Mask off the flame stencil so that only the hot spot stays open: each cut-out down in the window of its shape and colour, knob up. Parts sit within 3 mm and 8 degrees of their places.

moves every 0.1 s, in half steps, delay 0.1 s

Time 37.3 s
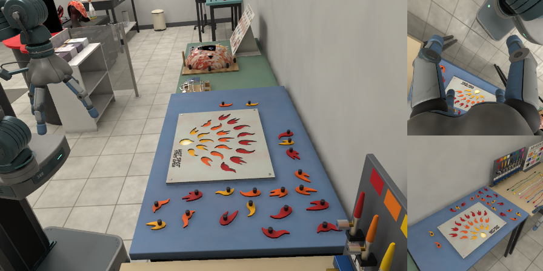C532 R396591439500600500524500597160t500407658i593500658m500593658r407500658e327548443

hold
R500494500
R500480500e500482500
R500464500e500464500
R500456500e500456500
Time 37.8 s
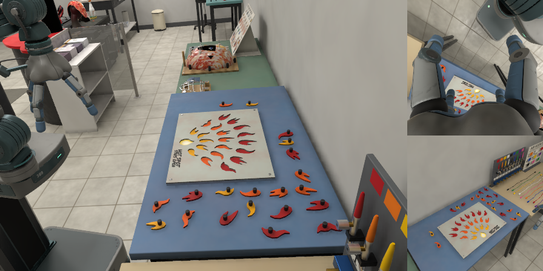C532 R396588439500600500524500597160t500407658i593500658m500593658r407500658e327546443

R500460500e500458500
R500472500e498466501
R500488500e498482501
hold
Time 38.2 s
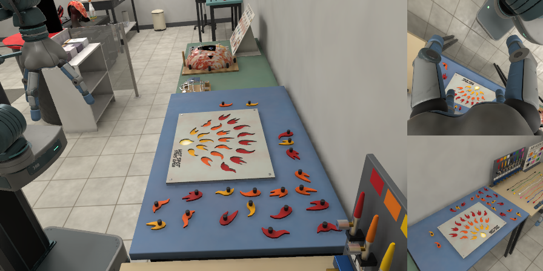C532 R396581439500600500524500597160t500407658i593500658m500593658r407500658e327538443

hold
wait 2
B501500500
B508500500
B519500501
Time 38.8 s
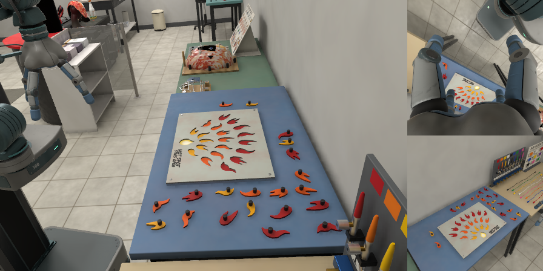C532 R396581439500600500524500597160t500407658i593500658m500593658r407500658e327537443

B532500502
B543500503
B551500504
B557500504
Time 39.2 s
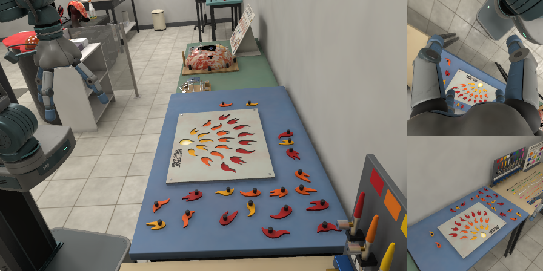C532 R409581437501600500523500597160t500407658i593500658m500593658r407500658e340537440

B561500504
B562500505
B560501505
B554500504
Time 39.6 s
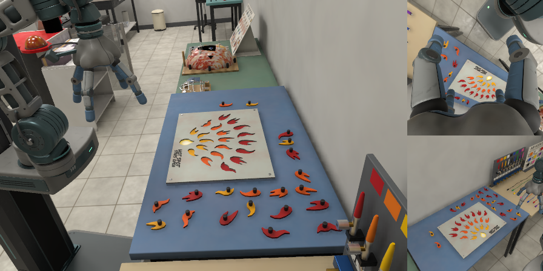C532 R435581432500600500522500597160t500407658i593500658m500593658r407500658e366537435

B546500501
B536500501
B525500502
B513500501
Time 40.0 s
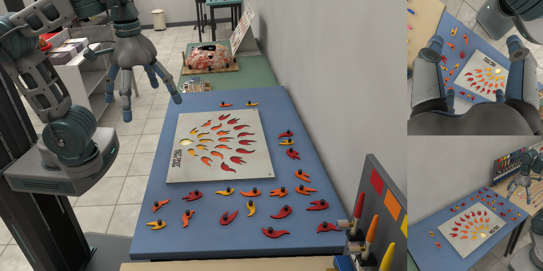C532 R456581428500600500521500598160t500407658i593500658m500593658r407500658e387537430

R496498501 B509500506
B519500518
B534501533
R511504501 B545502544
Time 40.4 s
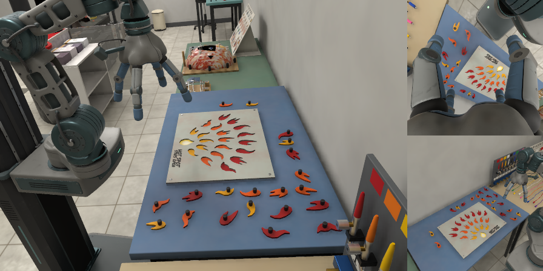C532 R462580429501600500519500598160t500407658i593500658m500593658r407500658e394537430

B548502546
B544502541
B534501531
B519501516
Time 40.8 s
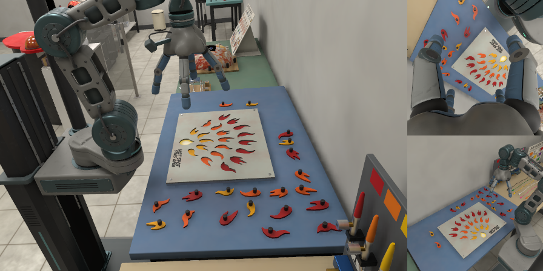C532 R487581440500600500506500600160t500407658i593500658m500593658r407500658e419537431

R495498497
hold
hold
hold
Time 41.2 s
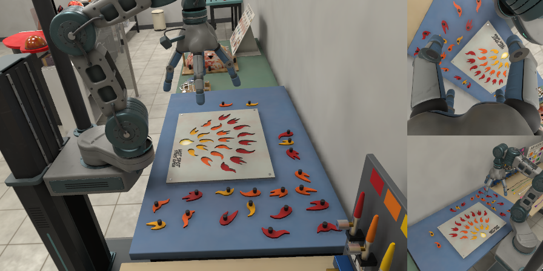C532 R492580443500600500503500600160t500407658i593500658m500593658r407500658e424537432

hold
hold
hold
Rt500501500i499500500m500499500r501500500
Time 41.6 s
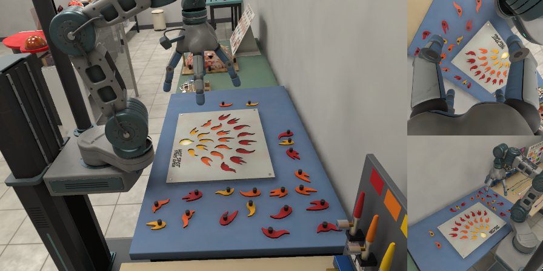C532 R492581442500600500503500600160t500407658i593500658m500593658r407500658e424537432

R499504496500502500500t500512500i488500500m500488500r512500500
R496508493500504500500
R494518487500508500500t500511500i489500500m500489500r511500500
R491528484500512500500t500510499i490500499m500490499r510500499
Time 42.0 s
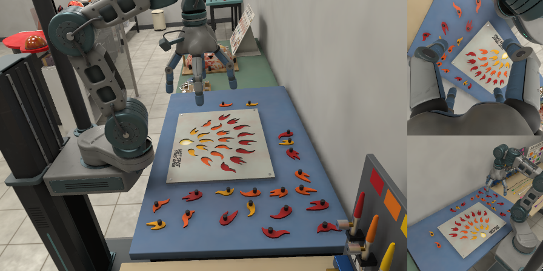C532 R492582442500600500505500600146t500418658i583500658m500583658r417500658e423537432

R491534482500512500500t500511500i489500500m500489500r511500500
R491538482500512500500t500511500i489500500m500489500r511500500
R491542482500512500500t500512500i489500500m500489500r511500500
R491546482500512500500t500511500i489500500m500489500r511500500
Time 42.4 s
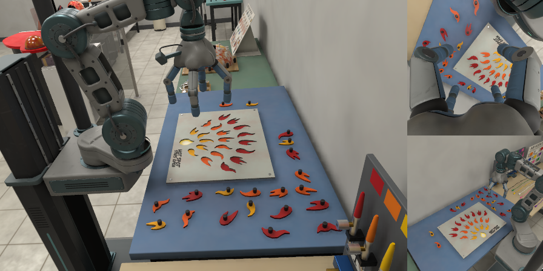C532 R490590438500600500514500599122t500430658i571500658m500571658r429500658e420538431

R491548482500512500500t500511500i489500500m500489500r511500500
R491548482500512500500t500512500i489500500m500489500r511500500e485500490
R491550482500512500500t500512500i489500500m500489500r511500500
R491554482500512500500t500512500i488500500m500488500r512500500
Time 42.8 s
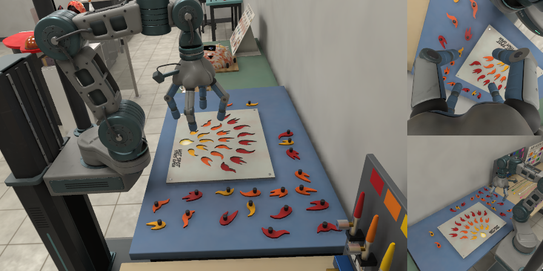C532 R488600434500600500523500597096t500444658i559500658m500559658r441500658e416538430

R491556482499512498500t500512500i488500500m500488500r512500500
R491556482499512498500t500512500i488500500m500488500r512500500
R490556480500512500500t500513500i487500500m500487500r513500500
R491558482500512500500t500513500i487500500m500487500r513500500
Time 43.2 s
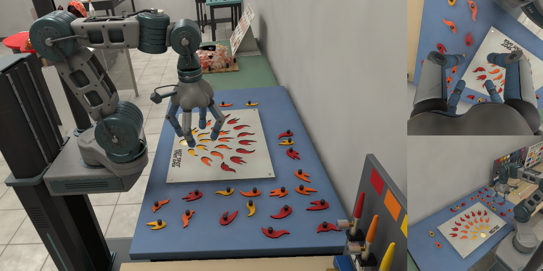C532 R486613430500600500532500595067t500459658i546500658m500546658r454500658e414539429

R491560484500512500500t500513500i487500500m500487500r513500500e502496491
R491560482500512500500t500513500i487500500m500487500r513500500
R491562482500510500500i487500500m500487500r513500500
R491564482499512498500t500506499i487500499m500487499r513500499e515492486
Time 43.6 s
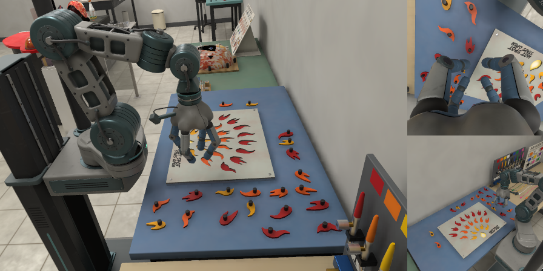C532 R484628425499600500541500591033t500476658i529500658m500529658r471500658e417537428

R489564482499512498500t500505498i493500497m500493497r507500497e520490476
R488564480500512500500t500514494i483500491m500482491r518500491e527492476
R491562484500512500500t500503499i495500498m500494498r505500498e532494479
R494556485499510498500t500507497i487500495m500487495r513500495e532496481
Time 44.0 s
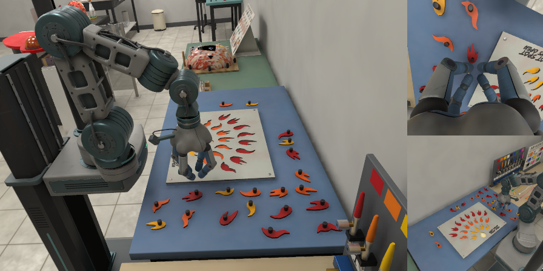C532 R482640422499600500548500588012t500485654i516500654m500516654r484500654e421536425

R495540489499506498500t500508495i483500491m500484491r517500491e523498487
R496524493499504498500t500498501i504500502m500504502r496500502e512500492
R499510498t500492504i509500505m500509505r491500505e503502497
hold
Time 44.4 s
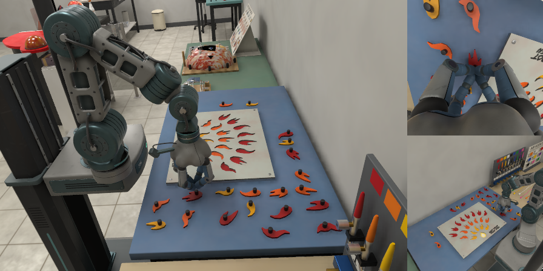C532 R481648420500600500552500586007t500487654i512500653m500512653r488500653e427535422

R500500500
hold
Ri501500501
R500504500
R500510500
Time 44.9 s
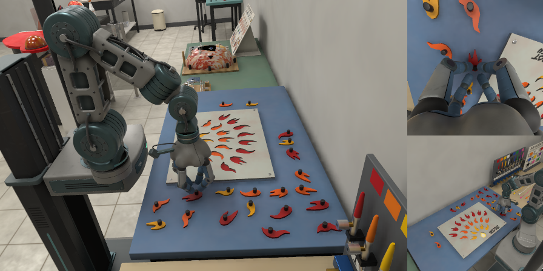C532 R481648420500600500552500586020t500480657i520500657m500519657r481500657e427535422

R500512500
R500512500
R500510500
R500510500e510502491
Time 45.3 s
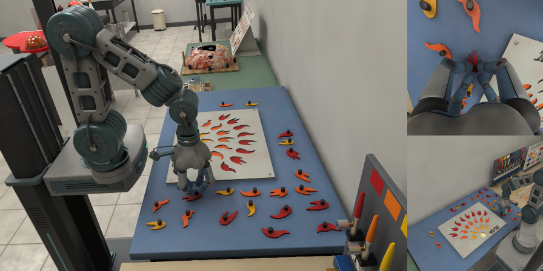C532 R481651420500600500552500586020t500480657i520500658m500519657r481500657e429536422

R502512499e510504491
R500512500e511504495
R501510502e507504496
R500510500
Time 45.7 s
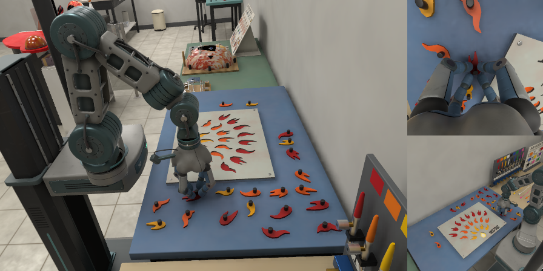C532 R482653420500600500552500586020t500480657i520500658m500519657r481500657e431536420

R500510500
R500500500
hold
hold
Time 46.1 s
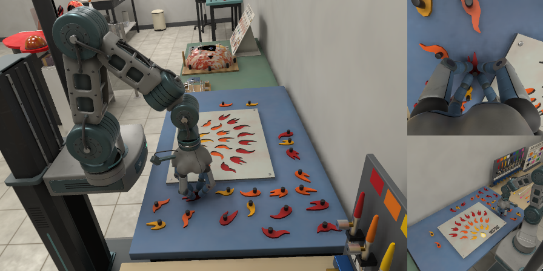C532 R481654420500600500552500586020t500480657i520500657m500519657r481500657e432536420

hold
Ri501500500
hold
Rt500503500i497500500m500497500r503500500
Rt500505500i496500500m500496500r504500500
R502498499
Rt500505500i495500500m500496500r504500500
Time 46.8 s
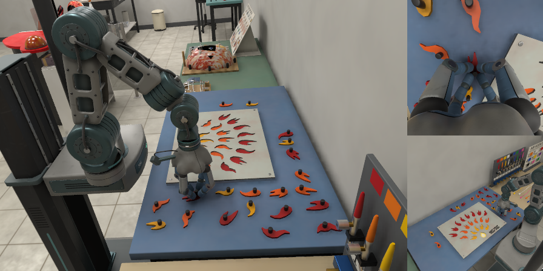C532 R481654420500600500552500586015t500483657i517500657m500517657r483500657e432536420

Rt500505500i495500500m500496500r504500500
Rt500505500m500496500r504500500
Rt500501500i499500500m500499500r501500500
Rt500504498i494500497m500494497r506500497
Rt500508495i488500493m500487493r512500493
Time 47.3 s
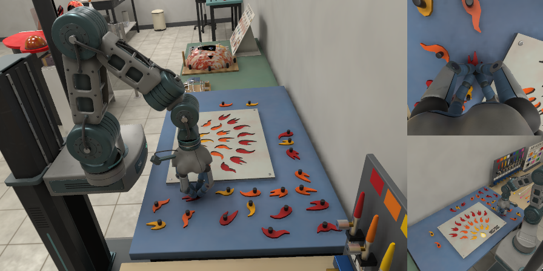C532 R482654420500600500552500586009t500487658i514500658m500515658r486500658e432536420

Rt500511493i483500490m500483490r516500490
hold
R500498500i485500491r515500492
R500488500t500509495r514500492
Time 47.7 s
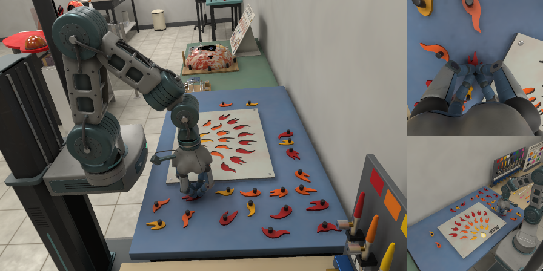C532 R482654420500600500552500586006t500488657i512500657m500513657r487500656e432536420

R500472500500502500500e475500492
R504460515501514502500
R511458539501532502500
R527472576500558500500
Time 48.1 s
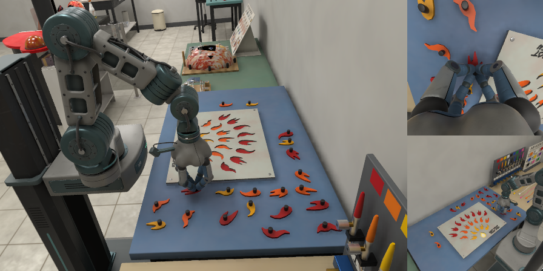C532 R482647422500600500558500581006t500488657i512500657m500513657r487500656e428536419

R537490604500584500500
R540498617500598500500
R542500621500600500500
R542500621500600500500
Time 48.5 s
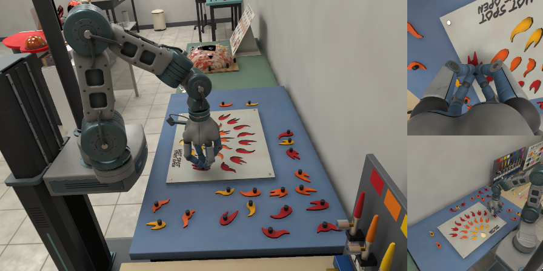C532 R490645444500600500595500532006t500488657i512500657m500513657r487500656e434536425

R541500619502600499500
R541500619502600499500
R539500620500602500500
R542500621500602500500
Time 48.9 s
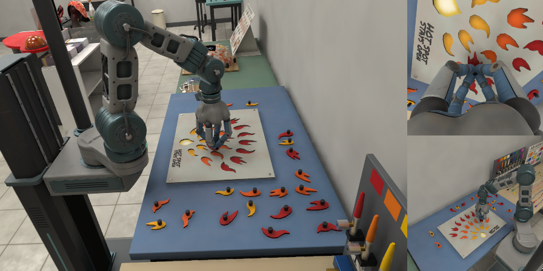C532 R500645473499600499587500451006t500488657i512500657m500513657r487500656e451537441

R542500621501600498500
R541500619501600498500
R541500619499600498500
R539500614499596498500
